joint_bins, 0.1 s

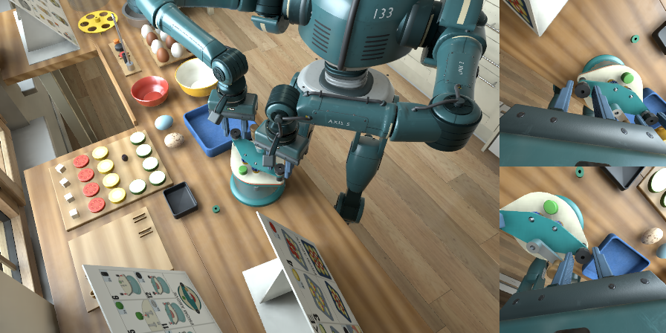R joints 109 56 -112 129 -85 79 59, 349 -206 153, 0 0 -100, 20 -98 0, 36. L joints 91 5 -92 88 91 -89 72, 416 -61 153, 0 0 -100, -19 -98 0, 36. Torso joints 447. Base. Camera 921 92 869, -54 -25 -80, -38 92 -3

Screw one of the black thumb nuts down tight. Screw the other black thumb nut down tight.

127 128 129 128 128 129 127 55 127 128 129 128 127 127 129 55 128 128 128 128
